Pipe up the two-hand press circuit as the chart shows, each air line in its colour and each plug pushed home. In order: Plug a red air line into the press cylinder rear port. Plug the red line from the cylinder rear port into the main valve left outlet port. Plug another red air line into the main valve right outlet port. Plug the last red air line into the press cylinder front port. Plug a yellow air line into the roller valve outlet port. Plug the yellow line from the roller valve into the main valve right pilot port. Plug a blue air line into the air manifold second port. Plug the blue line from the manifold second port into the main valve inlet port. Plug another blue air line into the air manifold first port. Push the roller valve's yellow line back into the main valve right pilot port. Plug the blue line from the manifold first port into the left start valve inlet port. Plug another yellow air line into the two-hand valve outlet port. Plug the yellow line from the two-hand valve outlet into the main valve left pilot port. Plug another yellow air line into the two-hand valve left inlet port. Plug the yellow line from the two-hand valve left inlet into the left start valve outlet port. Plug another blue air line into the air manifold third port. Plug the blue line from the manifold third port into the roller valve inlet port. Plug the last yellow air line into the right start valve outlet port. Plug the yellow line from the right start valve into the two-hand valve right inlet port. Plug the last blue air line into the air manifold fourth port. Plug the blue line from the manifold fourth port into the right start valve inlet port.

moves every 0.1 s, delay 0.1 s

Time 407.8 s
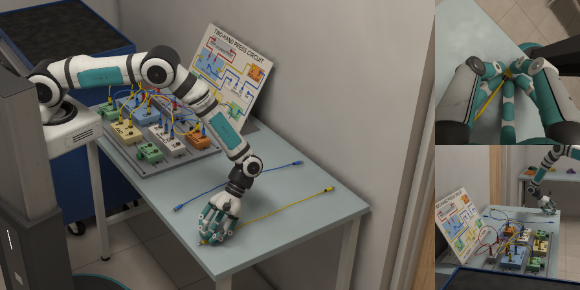C534 R496835621452576455453521586015t500485647i515495647m510514647r493512646l487494646e461710659

R499502501t500506497i490503495m494492495r503492496l507504496
R499502501t500506497i492503496m495493496r503493496l507504496
R500501501l506504498
R500501501r502494498
R500501501t500499501i503499502m501502501r496502502l496500502
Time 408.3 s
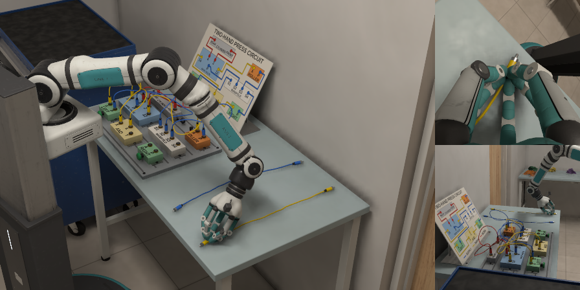C534 R497836621452575455453521586007t500488646i510497645m508510646r496510645l491495645e462711659

Rt500502501m498499501
R499501501t500505498i495502497m495495497r501495498l504503498
Ri493502496r501494497
R499497501t500506496i492503496m494493495r502493497l506504497
R499490501
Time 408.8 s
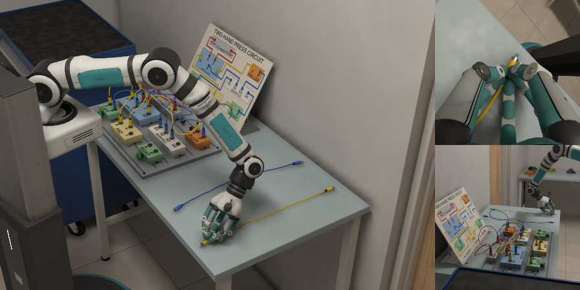C534 R497836621452575455453521586007t500488646i509497645m508509646r495510645l490495645e461711659

R499476500t500501500i502499501m499500500r497501501l497501501
R498463500t500502500i499500500m498498499r499498500l500501500
R498471500t500505497i495502497m495494496r502494497l506503497
R499488500t500506496i493502496r504493496
Rt500502500i500500501m499499500r498500501l499500501
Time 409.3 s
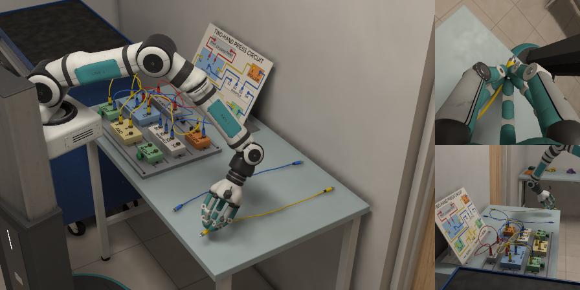C534 R497824622452576455453521586007t500489646i509497645m507509646r494510646l489496646e459701660

Rt500506497i494502497m495494496r503494496l506503496
Rt500506497i494502497l506503496
R498499500t500501500i500500501m499499500r499499500l500501500
Rt500504498i496501498m497495497r502495498l504502498
R497497504t500506497i493502496m495493496r503493496l507503496
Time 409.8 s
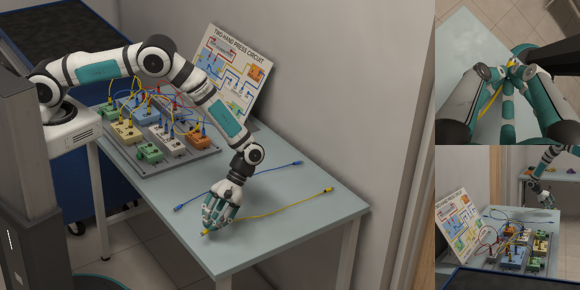C534 R497824622452575455453521586008t500488647i510497647m507510647r493511647l488496647e459701660

R491490517498499500500t500501499i500499500m499499499r500498500l502501500
R483482531495499498500t500501500i500500501m499499500r500497500l502502500
R477477542490501494500
R474476547486504489500r501496499l504502499
R473476550484505484500m499498499r501495499
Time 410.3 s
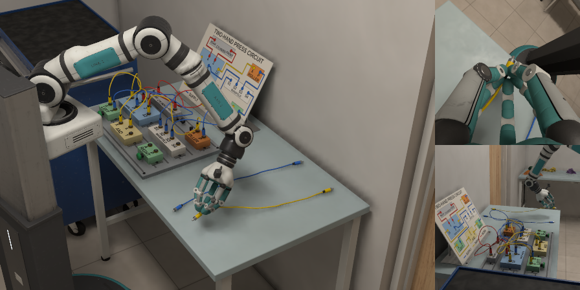C534 R488815639458573445457537582009t500488648i510497647m507510648r493511648l488496648e454687673

R473476550485506481500i499500499l504503498
R473477550487506478500r502494498l505503498
R472477549489506475500
R473478547491505473500r502494497
R474479546494505472500l505504497
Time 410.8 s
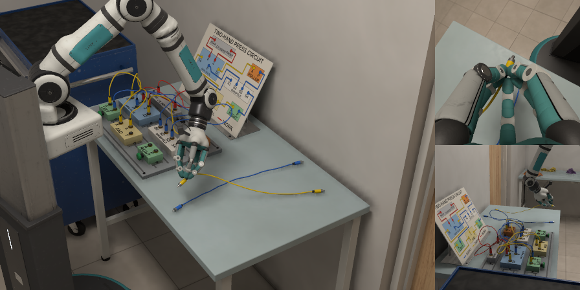C534 R474802666485570431489569572008t500488648i511497647m508510648r494510648l489495648e437669693

R474479545498505471500
R475479543502505470500r501494496l506504496
R475479543506505469500r501493496l506505496
R475480543509505470500r501493496
R475481543513505471500
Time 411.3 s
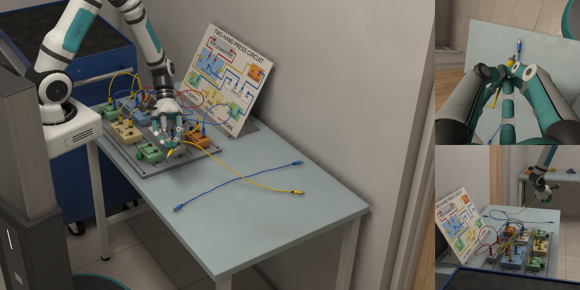C534 R461791691521572434534558574008t500488648i511496647m508510648r494510647l489496648e413655703

R475483544517505472500l506505496
R474487546520505475500r501492496
R474493548522505478500
R474502549522506482500r500492496l506506496
R475513547521507486500l506506495
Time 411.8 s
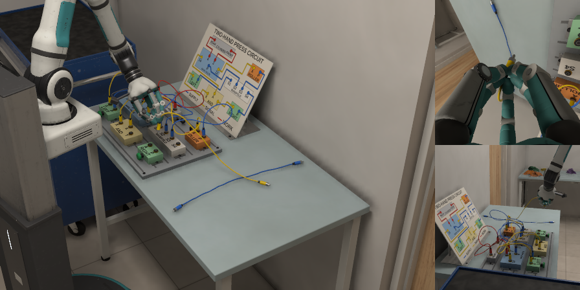C534 R447786718550576458557507582008t500488648i511496647m508510648r494509647l490496647e393649703

R479529541518508489500
R483539534514510492500r500491496
R488542526511510495500l507506495
R492538518507508498500r500491496
R494532512l507507495
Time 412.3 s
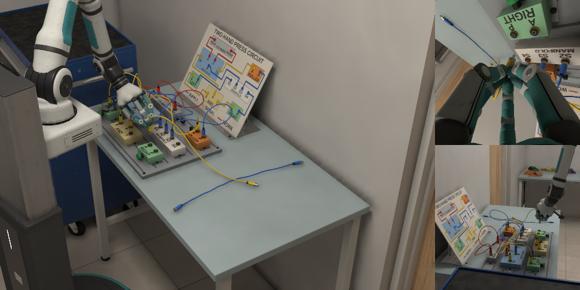C534 R439805736555576467569480570007t500488648i511496647m508510648r494509647l489496647e394661725

R496523508500500500500
R498511503l508507495
hold
Rr500490496
Rl508508495
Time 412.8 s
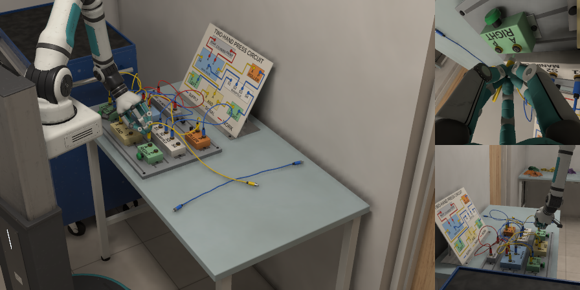C534 R438812738555576467569480570007t500488648i511496647m508510648r494509647l489496647e394666731

hold
hold
Rl509508494
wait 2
R501502498502500505500r499490495
R501505497504500508500l509509494
